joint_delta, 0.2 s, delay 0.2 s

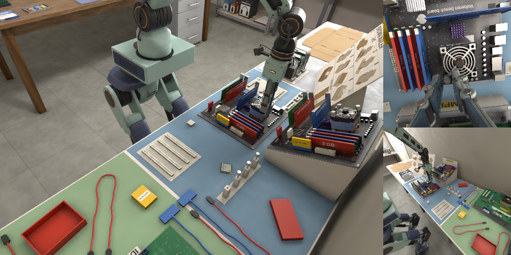R joints 3 29 17 105 -11 47 12, 504 87 96, 1 0 -100, -14 99 0, 18. Torso joints 312. Base. Camera 771 -612 630, -47 55 -69, 73 68 5

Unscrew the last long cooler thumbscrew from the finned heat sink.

R398490368501589491975500 B500500500
